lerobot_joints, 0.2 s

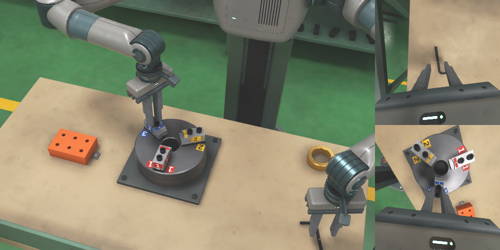R joints 89 46 -86 123 -90 92 17, 509 -206 133, 1 1 -100, 86 -50 1, 20. L joints 89 43 -100 85 90 -79 60, 678 316 46, 0 0 -100, 32 -95 0, 44. Torso joints 725. Base. Camera 1361 171 1137, -63 -20 -75, -30 95 -1
{"right_j1.pos": 89.0, "right_j2.pos": 46.2, "right_j3.pos": -86.3, "right_j4.pos": 122.6, "right_j5.pos": -89.9, "right_j6.pos": 92.4, "right_j7.pos": 16.7, "right_grip.pos": 15, "left_j1.pos": 89.4, "left_j2.pos": 43.3, "left_j3.pos": -100.4, "left_j4.pos": 84.9, "left_j5.pos": 90.3, "left_j6.pos": -79.1, "left_j7.pos": 60.0, "left_grip.pos": 34, "t1.pos": 724.6, "forward.pos": 0.0, "left.pos": 0.0, "turn_left.pos": 0.0}

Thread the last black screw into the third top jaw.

{"right_j1.pos": 89.0, "right_j2.pos": 46.2, "right_j3.pos": -86.4, "right_j4.pos": 121.7, "right_j5.pos": -89.3, "right_j6.pos": 92.7, "right_j7.pos": 15.9, "right_grip.pos": 15, "left_j1.pos": 89.3, "left_j2.pos": 43.0, "left_j3.pos": -100.4, "left_j4.pos": 84.3, "left_j5.pos": 90.4, "left_j6.pos": -79.1, "left_j7.pos": 59.7, "left_grip.pos": 34, "t1.pos": 724.5, "forward.pos": -0.5, "left.pos": -0.1, "turn_left.pos": 0.0}
